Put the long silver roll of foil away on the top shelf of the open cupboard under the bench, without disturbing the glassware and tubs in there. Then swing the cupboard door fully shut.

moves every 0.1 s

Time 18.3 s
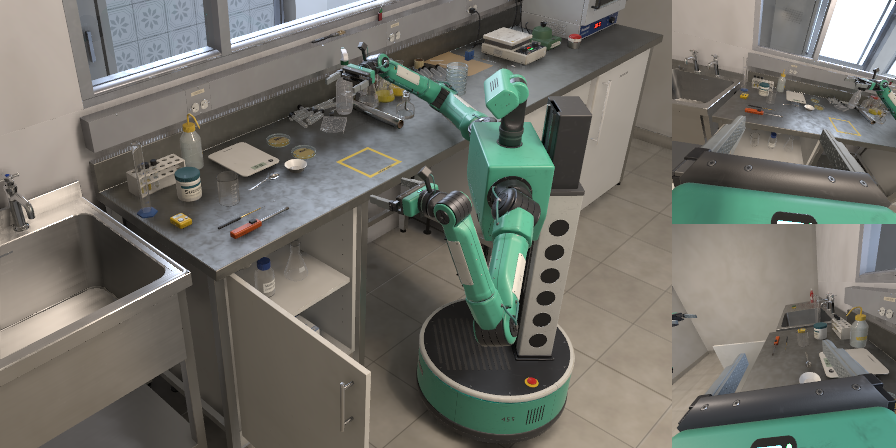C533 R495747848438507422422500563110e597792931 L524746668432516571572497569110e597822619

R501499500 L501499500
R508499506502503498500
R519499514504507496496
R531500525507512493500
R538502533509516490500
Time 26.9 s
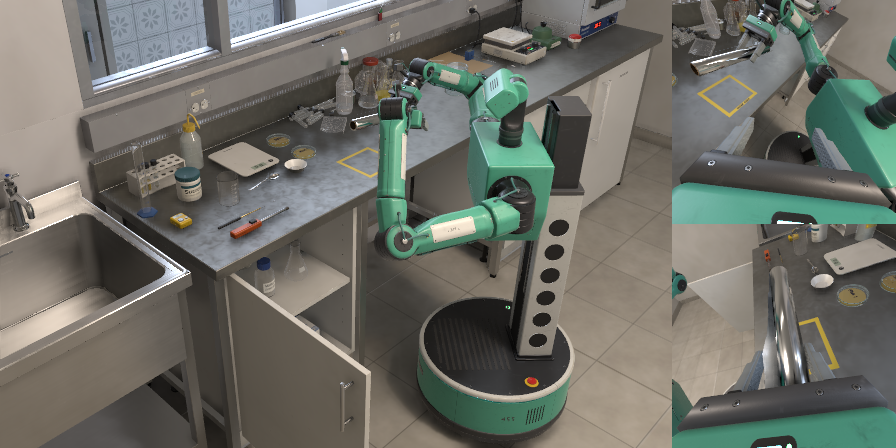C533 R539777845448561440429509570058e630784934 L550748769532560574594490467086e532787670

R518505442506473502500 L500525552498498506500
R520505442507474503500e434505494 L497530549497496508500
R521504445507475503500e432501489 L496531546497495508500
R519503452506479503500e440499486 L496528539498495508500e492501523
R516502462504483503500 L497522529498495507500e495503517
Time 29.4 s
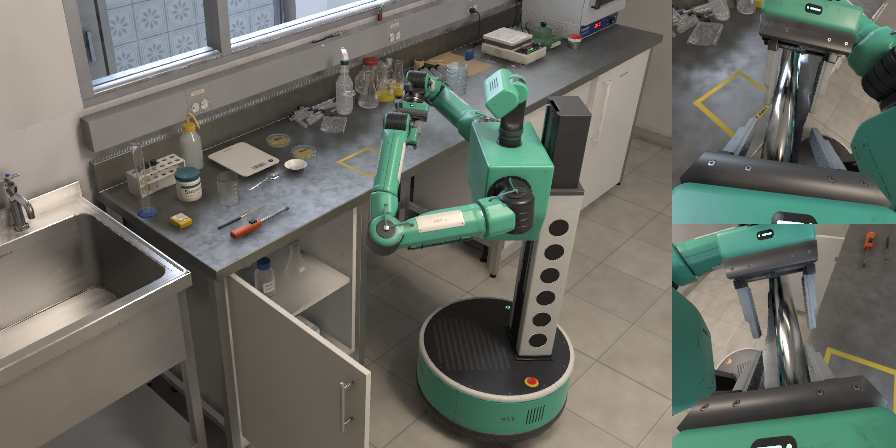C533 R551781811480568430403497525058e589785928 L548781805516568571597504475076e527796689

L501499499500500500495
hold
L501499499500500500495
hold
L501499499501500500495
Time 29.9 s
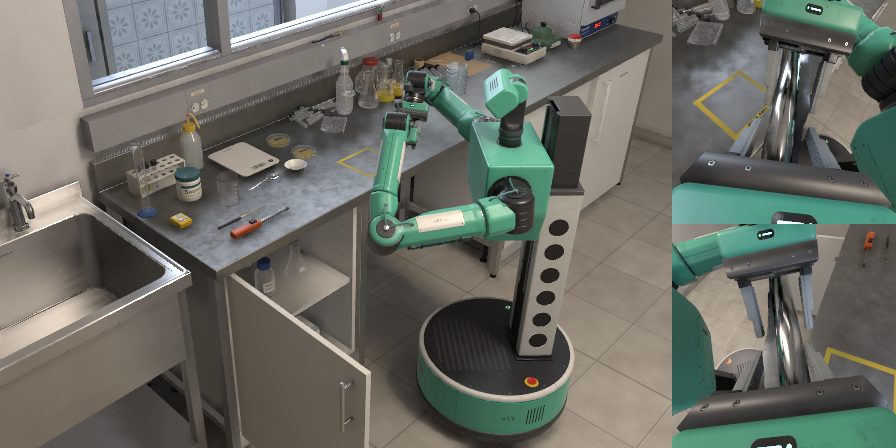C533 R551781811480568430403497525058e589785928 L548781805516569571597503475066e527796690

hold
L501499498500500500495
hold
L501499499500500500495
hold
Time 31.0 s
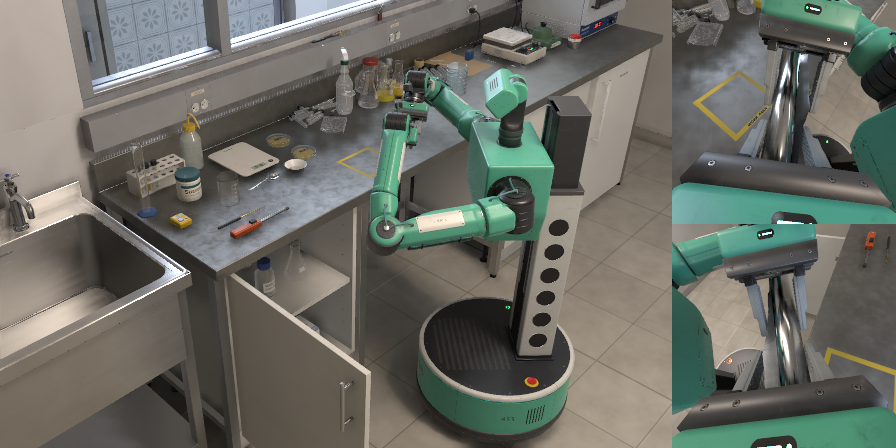C533 R551781811480568429403497524058e589785928 L548781805516568571597504475049e527796689

hold
hold
hold
L501499500
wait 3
R501499499500500500526
hold
L502499500500499500504
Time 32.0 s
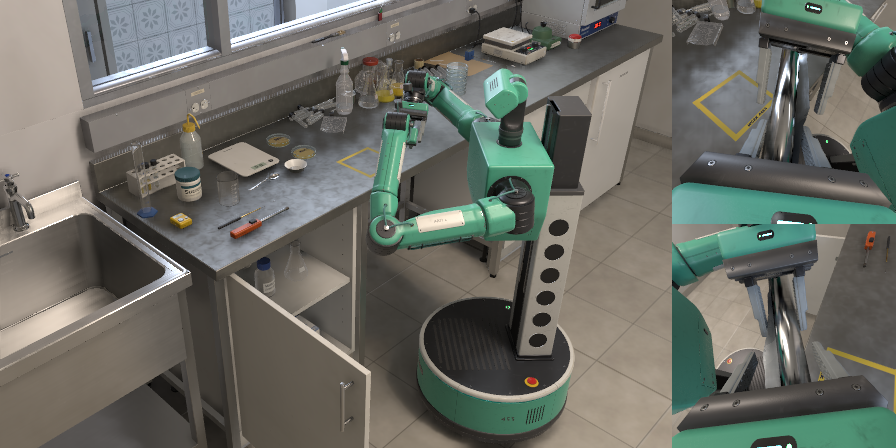C533 R551781811480568429403497524084e589785928 L548781805516568571597503475049e527796690

hold
R502495500 L502502497
R502488502 L502508493501500500500
R502481505500501500500 L502515486501499499500
R502476509499502500500 L503521477502497499500
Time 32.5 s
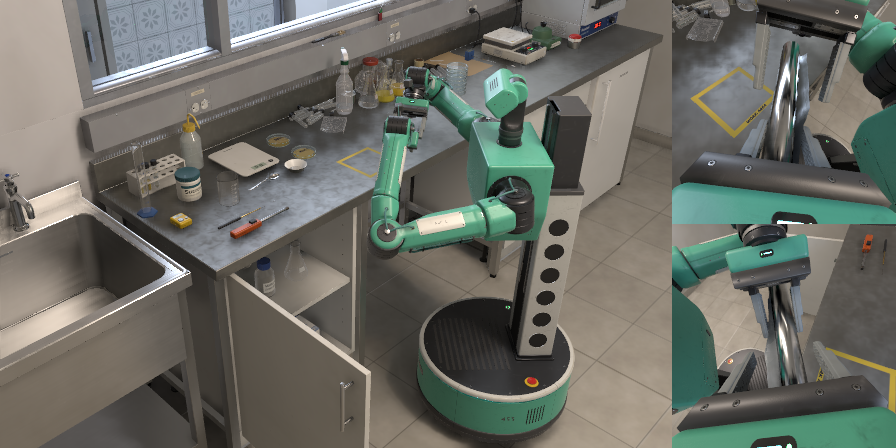C533 R551777813480568429403497525084e589784928 L548785803516568572597503476048e528799686

R501477513498503499500 L504525467502495499500
R497481517497505498500 L503528457503494498500
R494489518497506498500 L501528450503494497500
R492497515497505498500 L501527446503493497500
R494501510497504499500 L501525444503492498500
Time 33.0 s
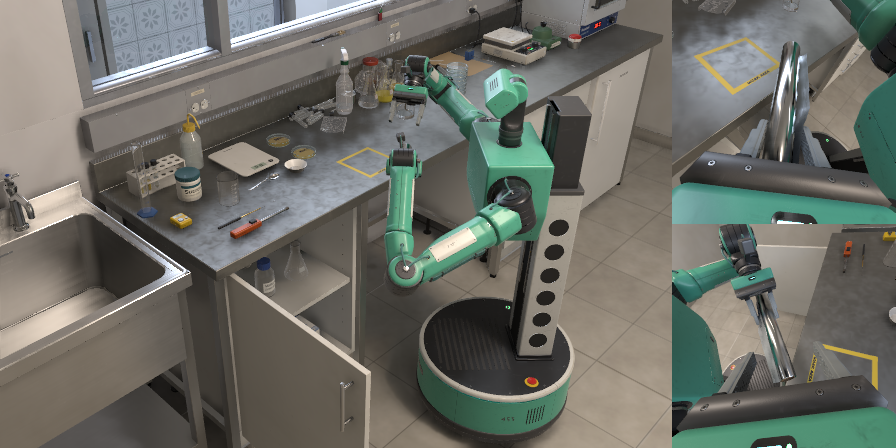C533 R549769821476565428406501533084e597784931 L549799781510564576599500487048e541814660

R497501505 L500524443503492498500
L499524442503492498500
L498524442504492498500
L497525443504491498500
L495526444504489498500
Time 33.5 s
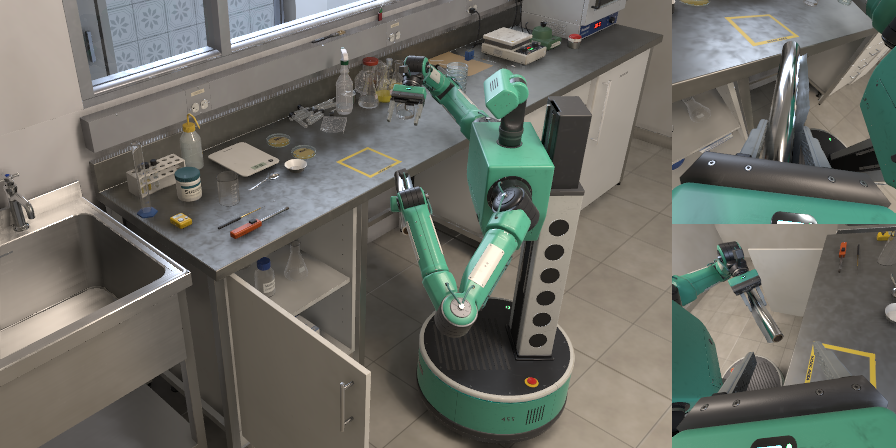C533 R548770822475564427406502534084e599784932 L547812751500558581600497502048e577821628

L493528447503488499500
L491529449503487500500
L489531452503486500500
L488533455503485501500
L486535459503485502500
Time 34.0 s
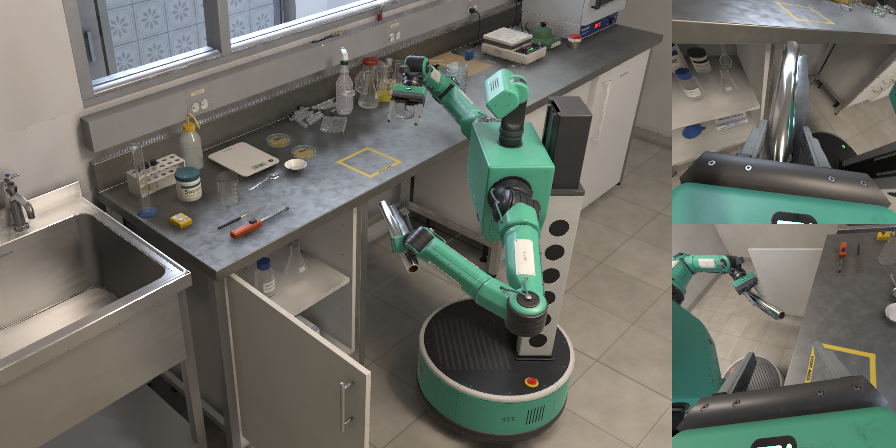C533 R548770822475564427406502534084e599784932 L542828725481553583597495525048e615800611

L484537461503483502500
L482539463503482503500
R501499500 L480541464502480503500
L480540468501480503500
L481537472501482504500
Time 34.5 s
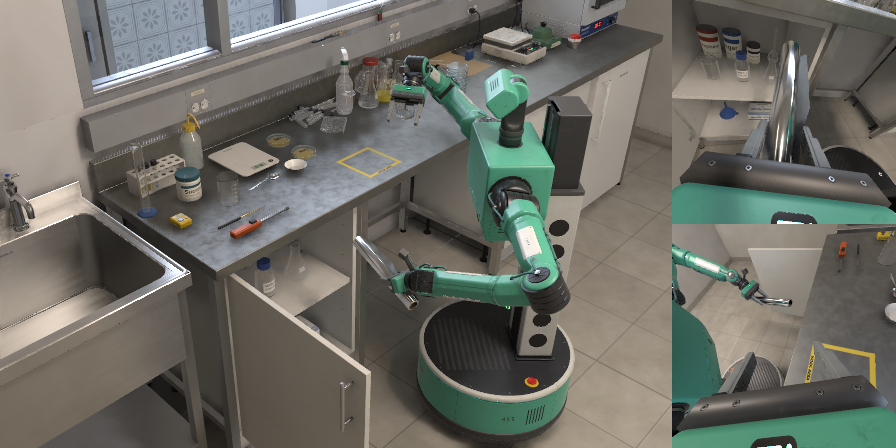C533 R548770822475564427406502535084e599784931 L532849706452547574583497555048e622784610

L486528480501486503500
L492516489500492502500
L497507496500496501500
L499503498500498501500
L499503499500498501500
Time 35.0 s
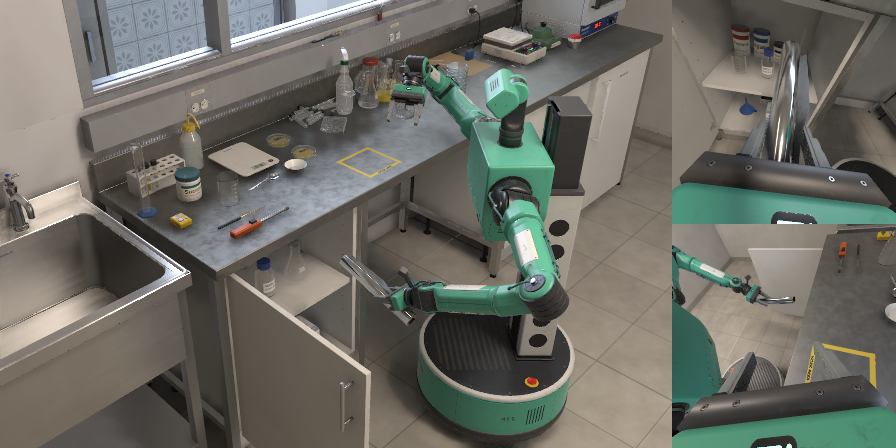C533 R548770822475564427406502535084e599784931 L527858701441546566574499567048e622789609

L497502499501498501500
L497503499501498501500
L498504498500498501500
L498505497500498501500
L498506496501497501500
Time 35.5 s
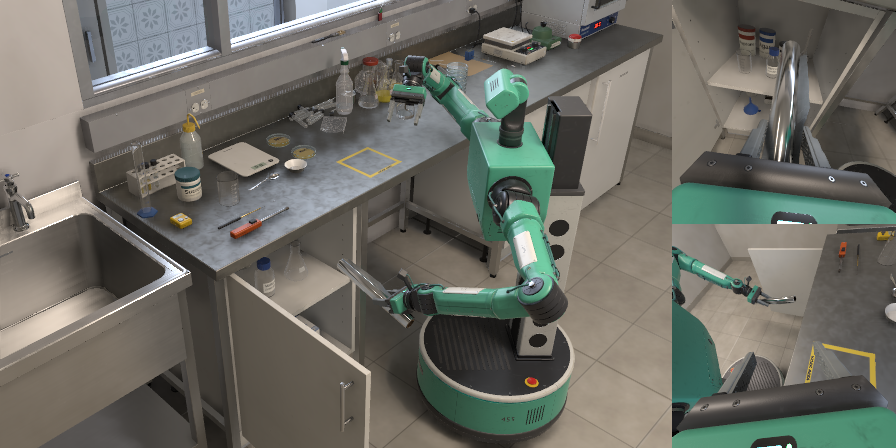C533 R548770822475564428406502535084e599784931 L526861700438545564572500570048e621791610

L498505497501497501500
Re500497501 Le500504501
R501498500500500500500 Le499499501
hold
Le499500500
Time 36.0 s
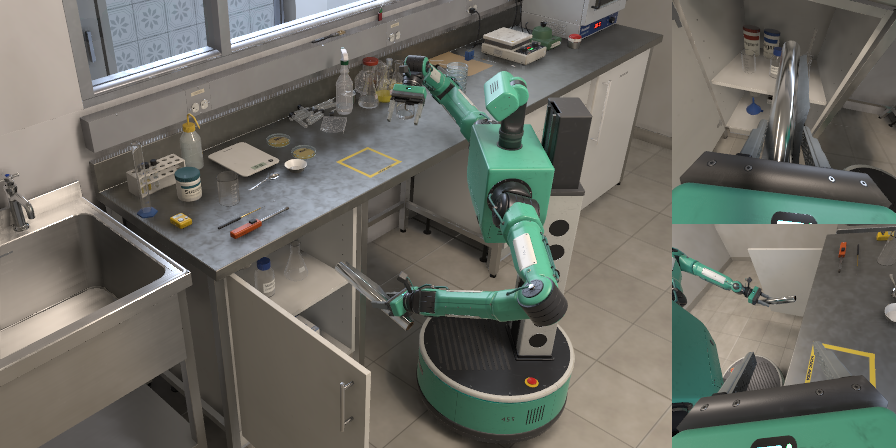C533 R548770822475564428406502535084e599784931 L525862699436544563570500572048e621793610

hold
L501499500500500501500e499500501
hold
hold
hold
hold
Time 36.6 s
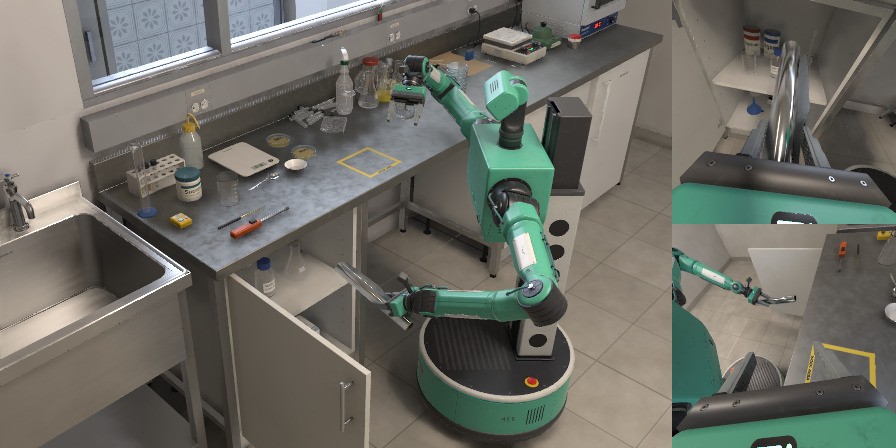C533 R548770822475564428406502535084e599784931 L525862699436544562570500572048e621793610

hold
R502499501
hold
hold
hold
L494512497501496500500
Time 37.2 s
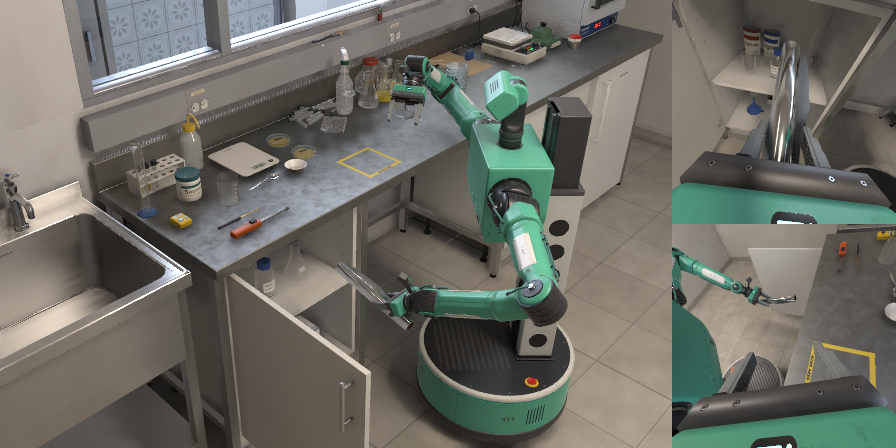C533 R548770823475564428406502535084e600784932 L525862699435544562569500572048e621793610

L487527495502492500500
L478540495503487500500
L472546496503484499500
L466547500502480498500
L462544505501478498500
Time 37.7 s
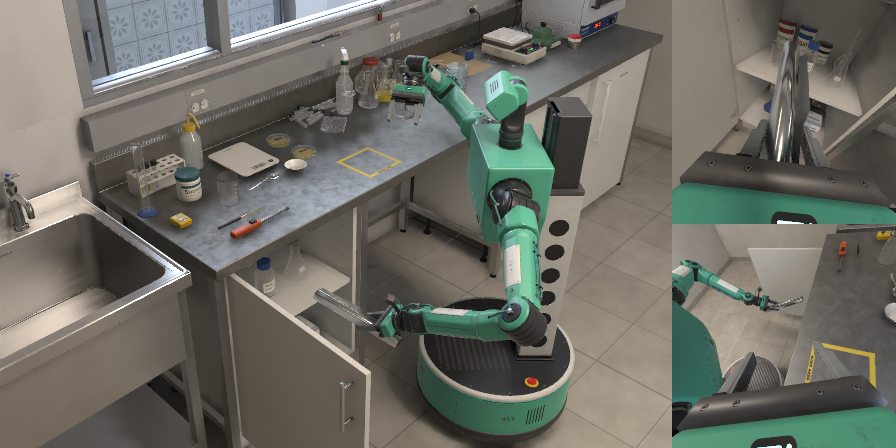C533 R548770822475564428406502535084e600784932 L511884698421543544547495588048e612813613

L460537511500477498500
L460530516500477497500
L459521521499477496500
L459514524499477496500e452540538
L459508527499477495500
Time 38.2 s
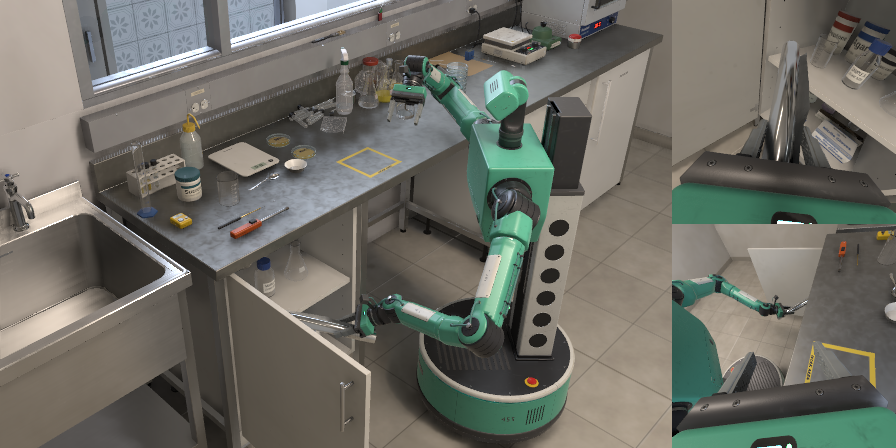C533 R548770823475564428406502535084e600784932 L489898708413549510508494600048e590837628

L459504530499477495500
L459501533499476494500
L458499535500476494500
R501499500 L458497537500476493500
L459497537501476494500
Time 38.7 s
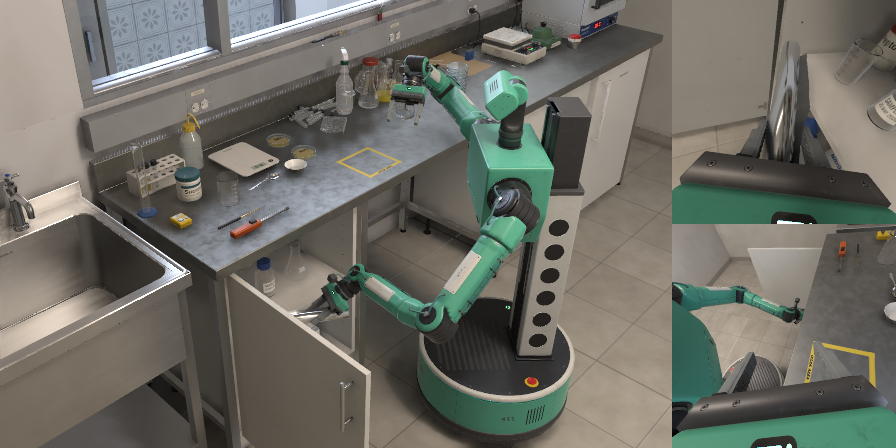C533 R548770823475564428406502535084e600784932 L467899725424559474466497594048e565852660

L461497536501478494500
L464498533501480495500
L468498530502483496500
L471499528502485497500
L474503524501489498500
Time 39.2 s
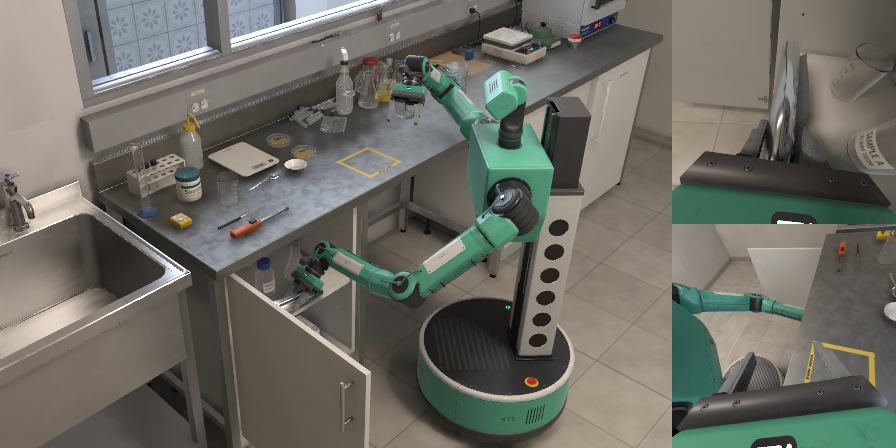C533 R548770823475564428406502535084e600784932 L450899742441566454438500579048e547852697

L477508521501492499500
L484514515
L489516511
L494516505
L497512502
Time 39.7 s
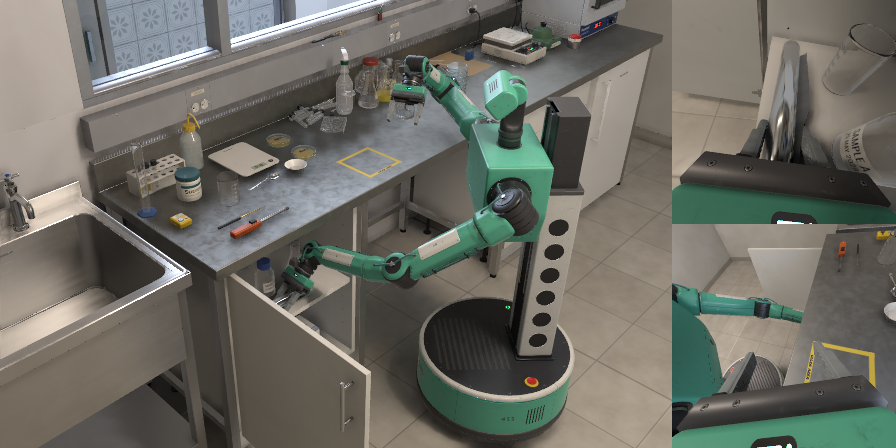C533 R548770823475564428406502535084e600784932 L443907749444567451434500575048e543847717

L500507500
hold
L501500499501499500504
hold
hold
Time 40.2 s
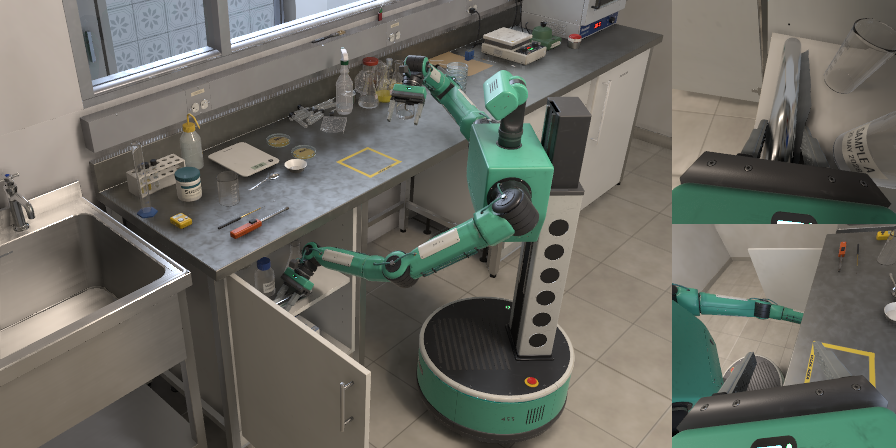C533 R548770823475564428406502535084e600784932 L443908749445568451434500575047e543847718

hold
hold
L501499499499500501504
L501498499499500501522
hold
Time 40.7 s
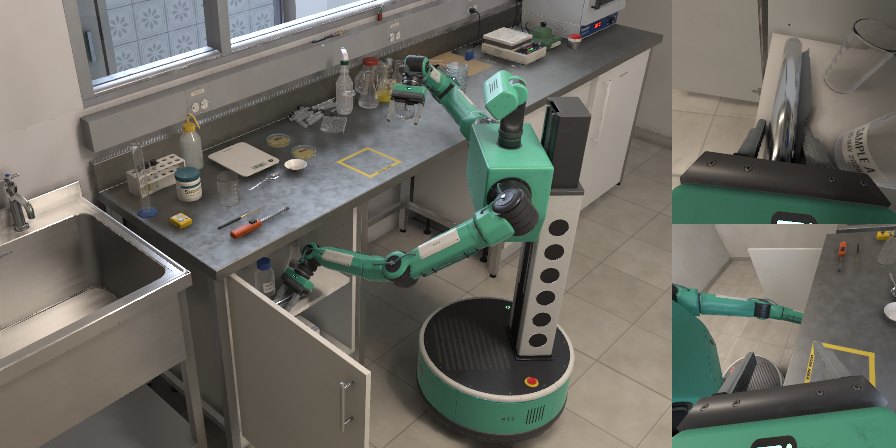C533 R548770823475564428406502535084e600784932 L443908749444567451434500575063e543847718

L500498499
L501498499500500500500
hold
hold
hold
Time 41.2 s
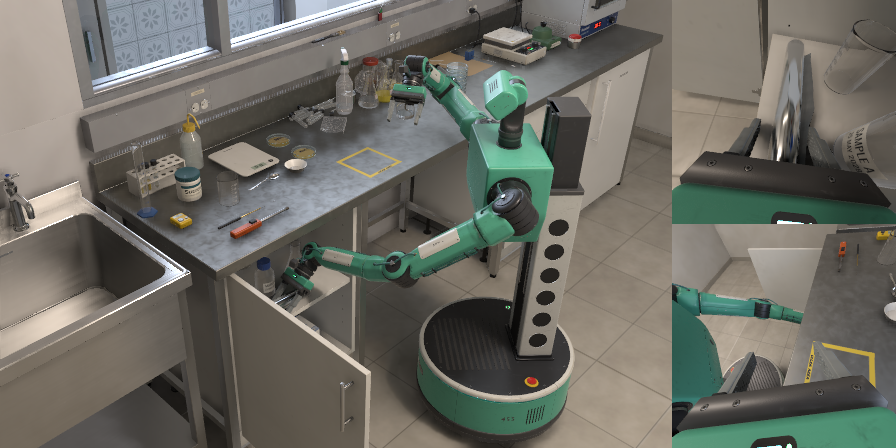C533 R548770823475564428406502535084e600784932 L443908749444567451434500575067e543847718

L501490499
L503481497
L508473491
L514471484
L519472474500501501500
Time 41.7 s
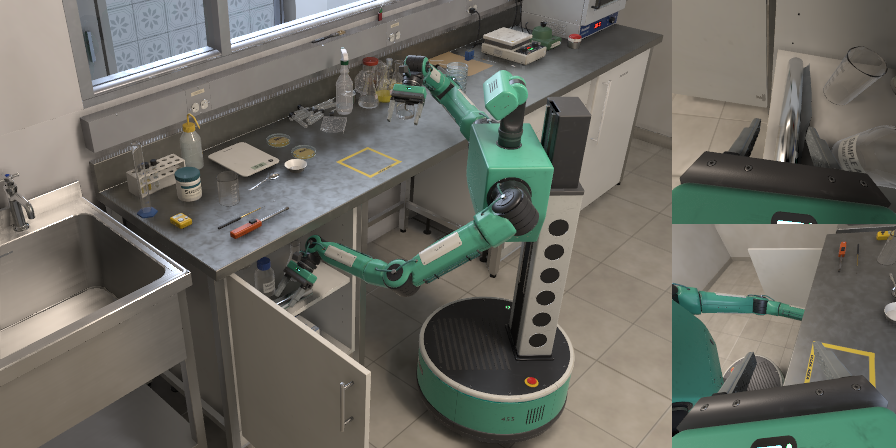C533 R548770823475564428406502535084e600784932 L447897744444567451434500575067e544848708

L522475466499502501500
L522475458499502501500
L519471453498503502495
L515467449498504503500
L512464448498504503495
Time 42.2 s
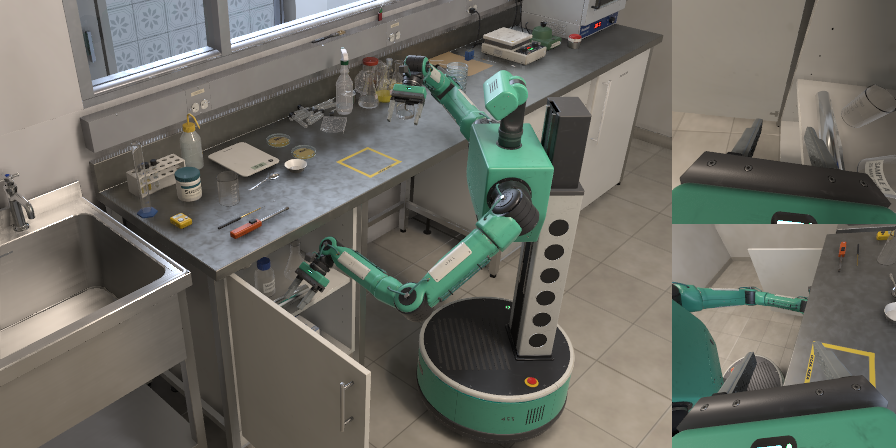C533 R548770823475564428406502535084e600784932 L456883722439563453439499579057e550849679

L510462449498504503500
L509460452498504502495
L508457454498503501500
L508454456498503501495
L508453459498502500500
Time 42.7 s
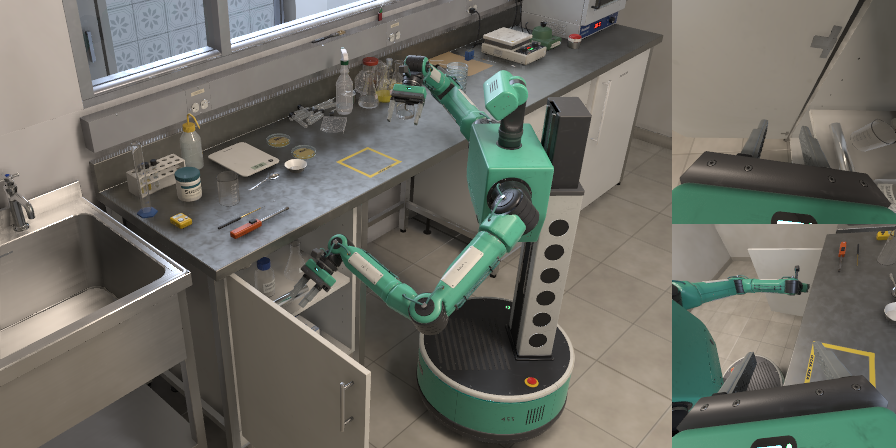C533 R548770823475564428406502535084e600784932 L460861698434560455444500583047e558840655

L507451462499502499495
L506448465499501498500
L507447467499500497495
L506446467500500496500
L505447466500500496495
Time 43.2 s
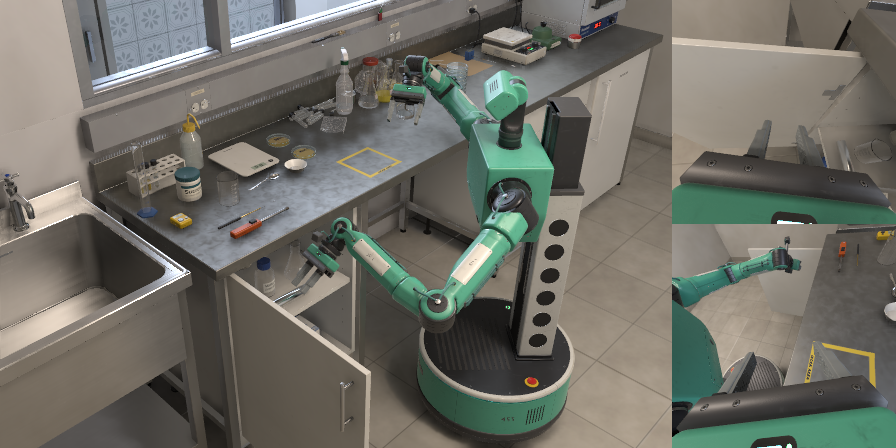C533 R548770823475564428406502535084e600784932 L463834680436563455445504584032e561827641

L504451463500501496500
L503456459501501496495
L501463452502501496500
L500470448503502496495
L498479444504503496500
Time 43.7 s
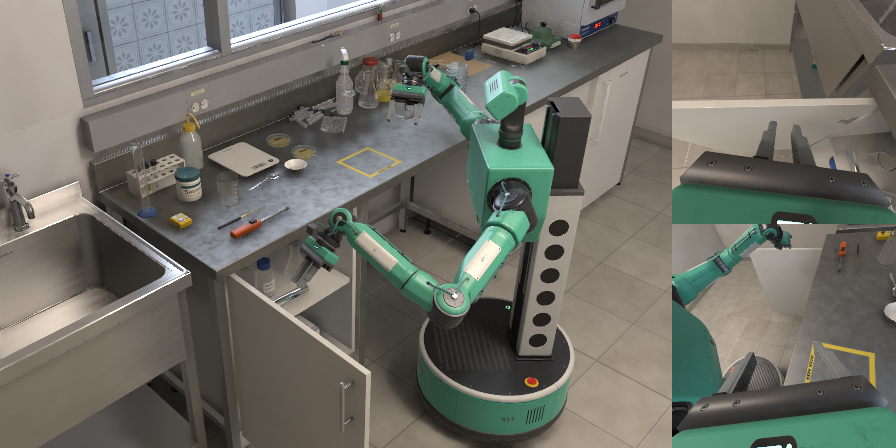C533 R548770823475564428406502535084e600784932 L463815656440569459448506585022e567814632

L497487442504503496495
L495496441504503497500
L495504441505504497495
L495513442505504497500
L495520446504503497497
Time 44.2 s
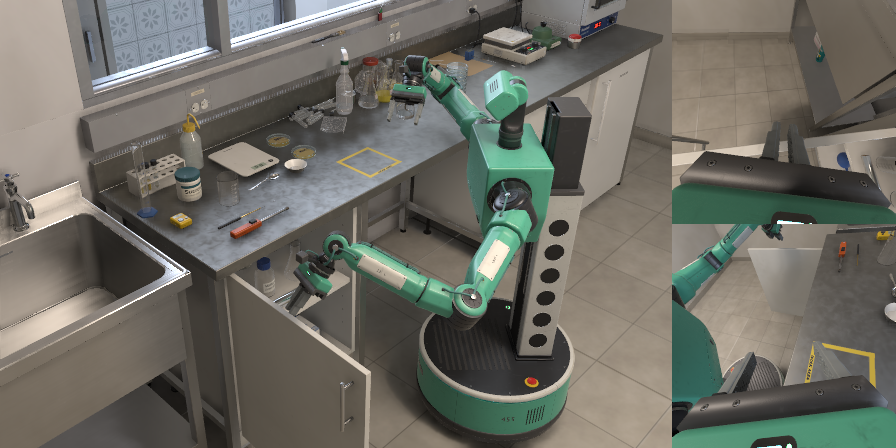C533 R548770823475564428406502535084e600784932 L460817625443576469454502589008e576809624

L496528456503503498500
L497534466503502498497
L499532478502501499500
L499525489
L500513497
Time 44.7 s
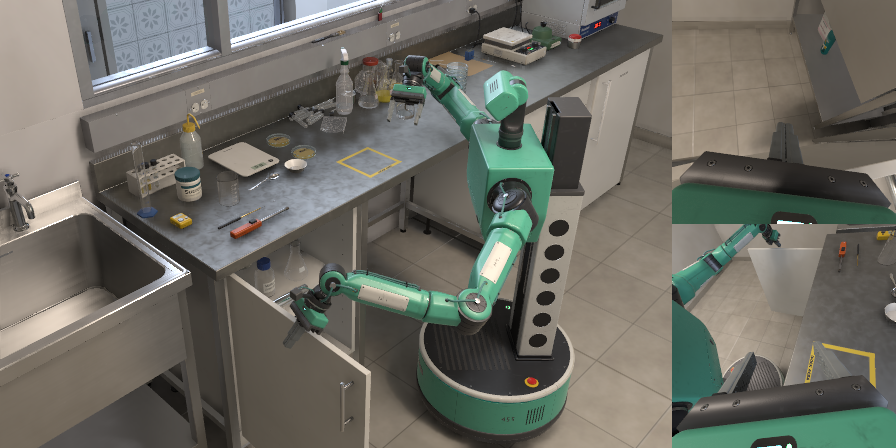C533 R548770822475564428406502535084e600784932 L458832612444579473456500590000e579812623

L501504500
hold
hold
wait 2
L500498502
hold
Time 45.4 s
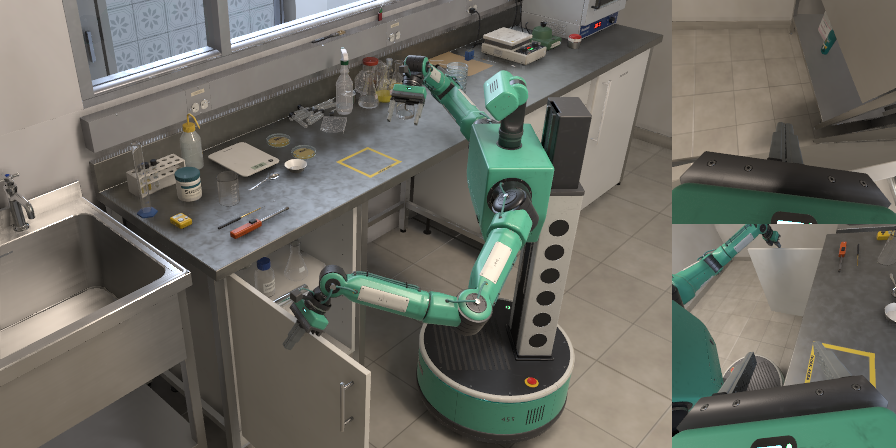C533 R548770823475564428406502535084e600784932 L458833612444579473456500590000e579812623

hold
L501499501
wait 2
L506499505
L513499510500501500500
L519498514
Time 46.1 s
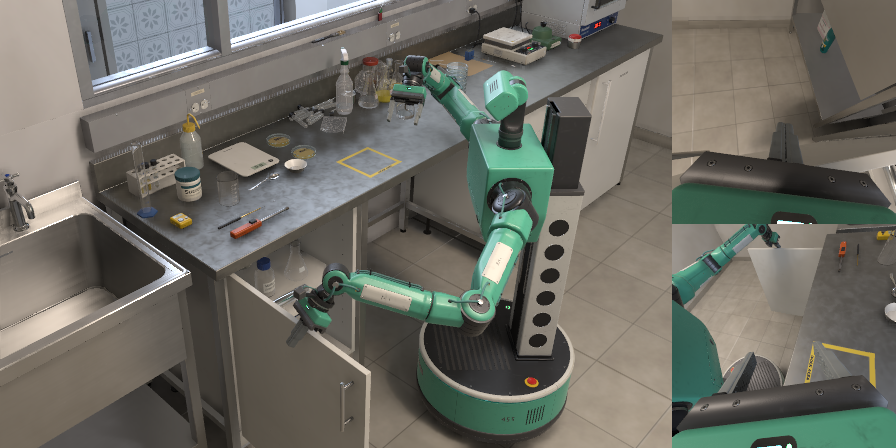C533 R548770823475564428406502535084e600784932 L461833615444579473457500590000e581812622

L522498518500501500500
L525498524500502500500
L529500529500503499500
L533500534500504500500
L534499538500505500500
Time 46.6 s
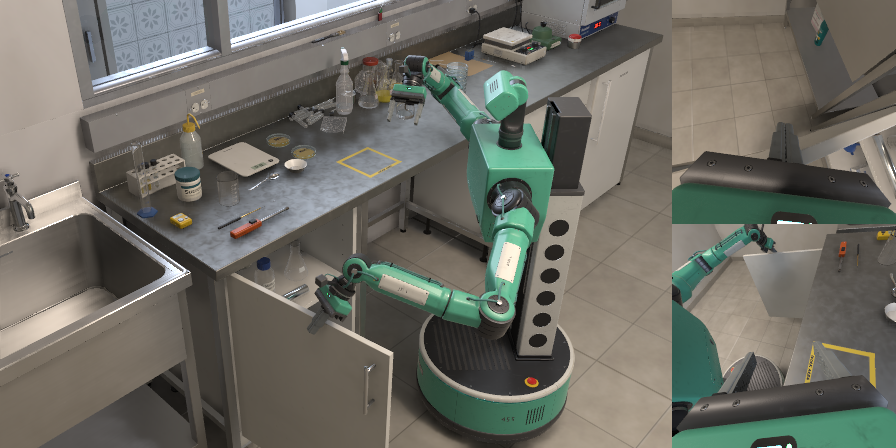C533 R548770823475564428406502535084e600784932 L475833629443578476461500592000e593810617

L534500543500506499500
L532499546500506499500
L529500550501507500500
L527499552501507500500
L523500553500508500500
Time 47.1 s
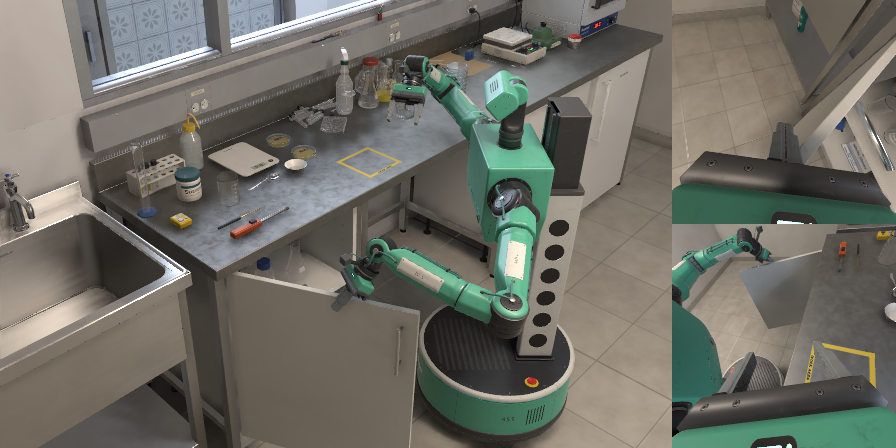C533 R548770823475564428406502535084e600784932 L491833654441579483472500596000e601807614

L520500555500508500500
L515500557500508501500
L512499559500509501500
L508499559500510501500
L504499559500510501500
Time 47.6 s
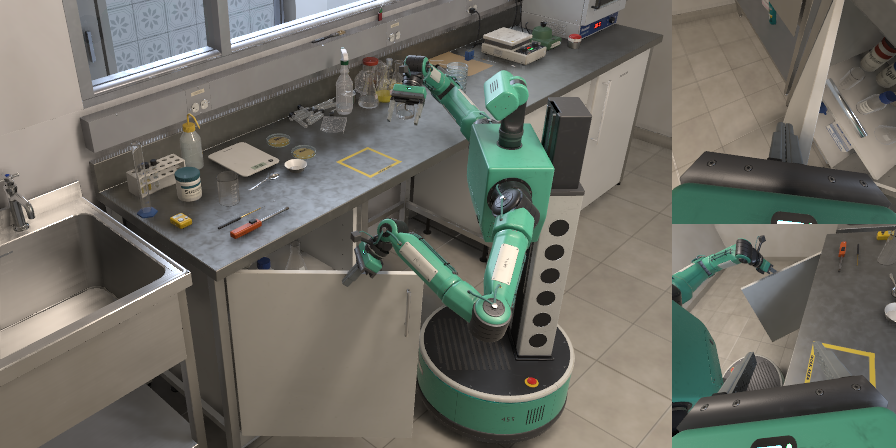C533 R548770823475564428406502535084e600784932 L498833684437577492488500599000e592814618

L500499557500510501500
L497500555500510501500
L494500551500510502500
L492500548500510502500
L490501543500510503500
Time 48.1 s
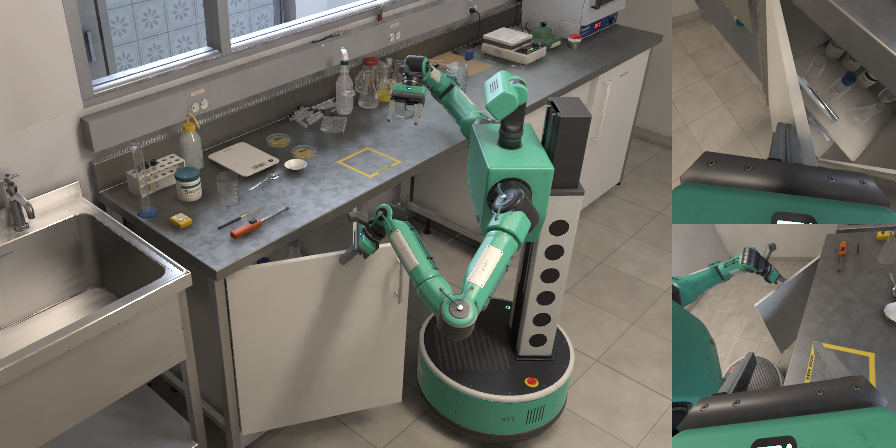C533 R548770823475564428406502535084e600784932 L495833711435576503505500600000e573823631

L488503541501510503500
L487507538501509505500
L485510535501509507500
L485511532502509507500
L485510530502509507500
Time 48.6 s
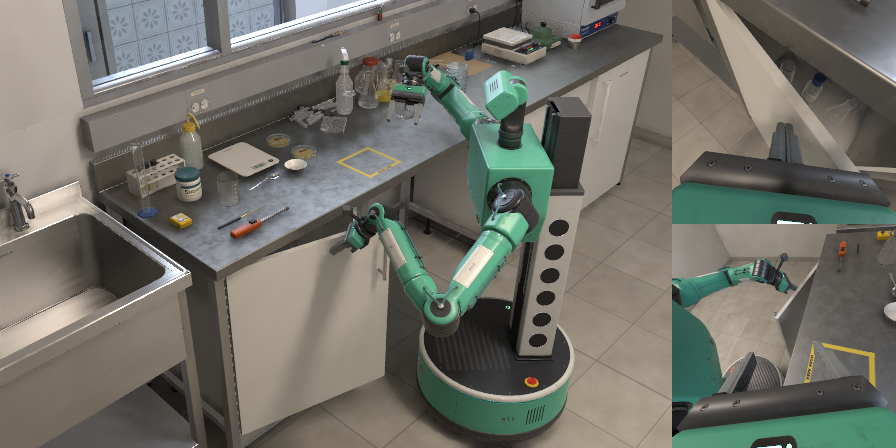C533 R548770823475564428406502535084e600784932 L487837730429569516522500598000e564830641

L485508527502508507500
L485507525502507507500
L486505522502507506500
L486503519502507505500
L487502517501506504500
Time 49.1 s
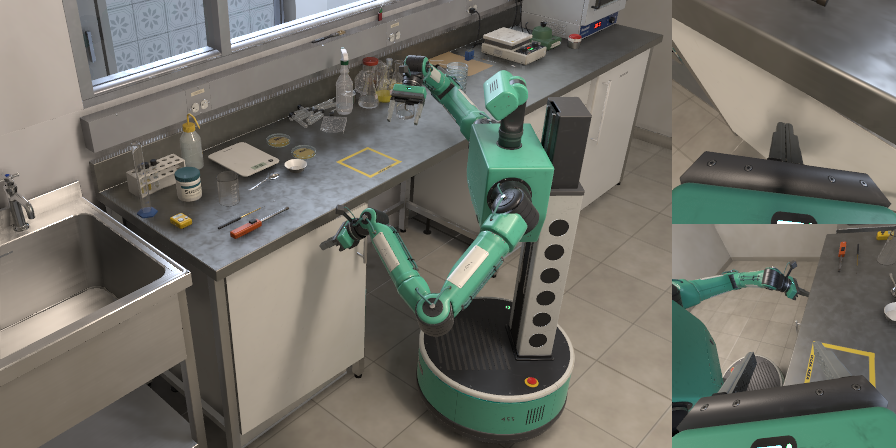C533 R548770823475564428406502535084e600784932 L479841742425561527534500594000e561834647

L489501515501505503500
L490500512501504502500
L491499510501504501500
L493499508
L496499505500502500500
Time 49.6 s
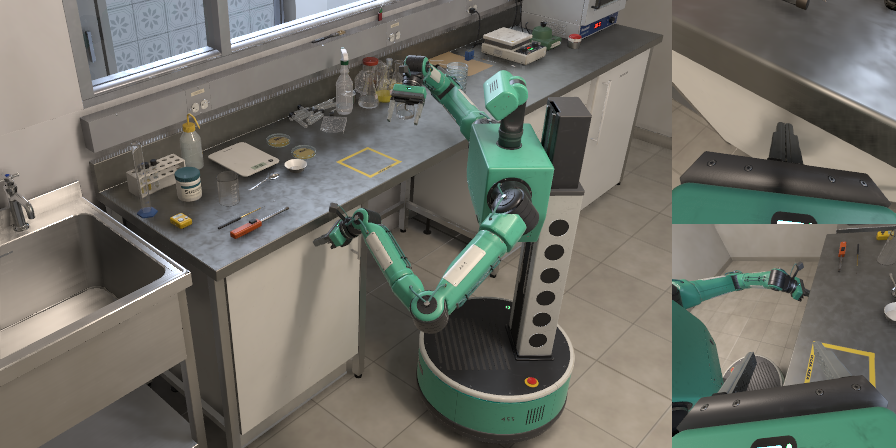C533 R548770823475564428406502535084e600784932 L474841748426559532540500592000e558835651

L498499503
hold
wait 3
L501499499
L502500498
hold
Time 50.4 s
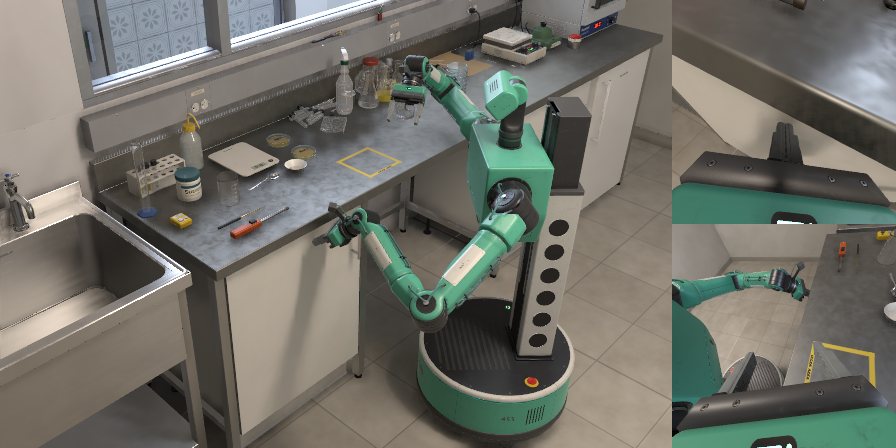C533 R548770823475564428406502535084e600784932 L474841748426559533541500591000e557835651

L501499498
hold
hold
L508497493
L515495487500500500517
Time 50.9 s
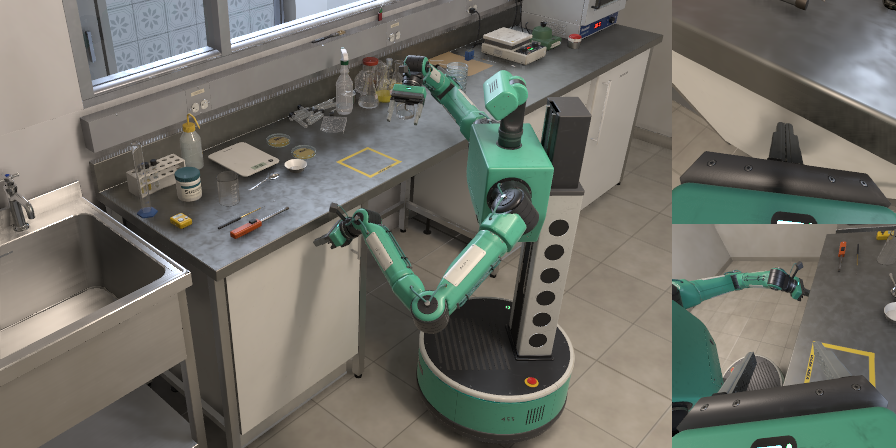C533 R548770823475564428406502535084e600784932 L476841746426559533541500591000e558835650

L520491480500500499500
L522487478499500498540
L523483478499500498526
L522482480499501497522
L519482482499501497500
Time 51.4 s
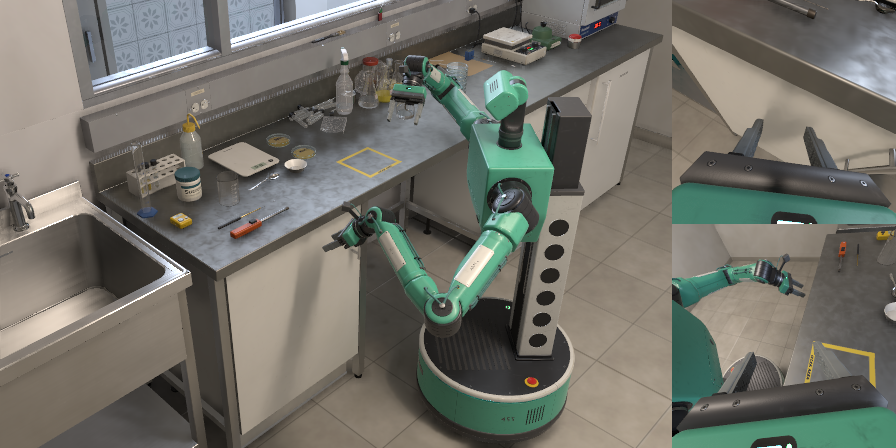C533 R548770823475564428406502535084e600784932 L487833736429562533541500591060e565829639

L515484486498500497500
L509491492
L503496497
hold
hold
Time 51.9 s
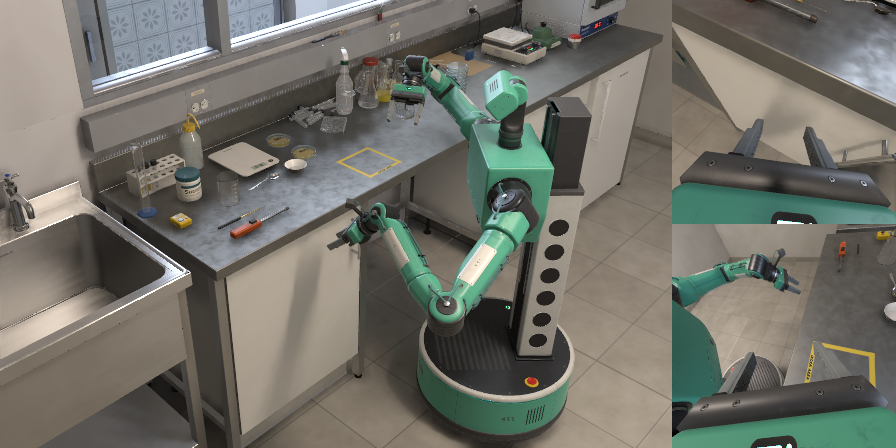C533 R548770823475564428406502535084e600784932 L489830733430564531541500591060e567825636

hold
hold
hold
hold
hold
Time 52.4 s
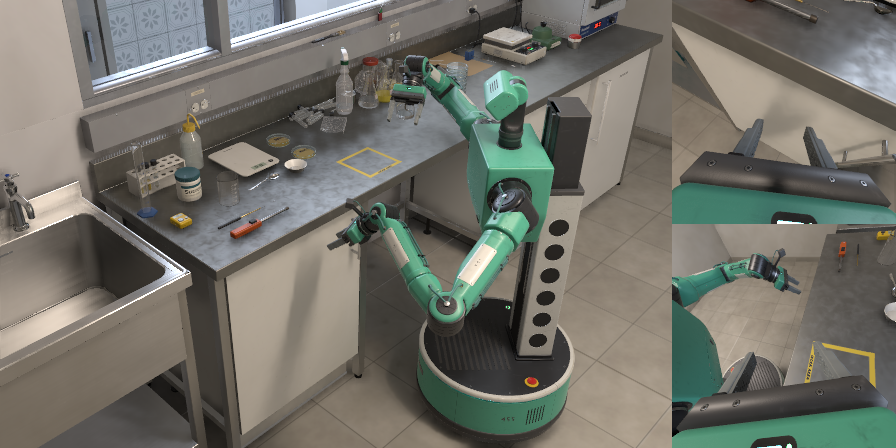C533 R548770823475564428406502535084e600784932 L489830733430564531541500591060e567825636

done
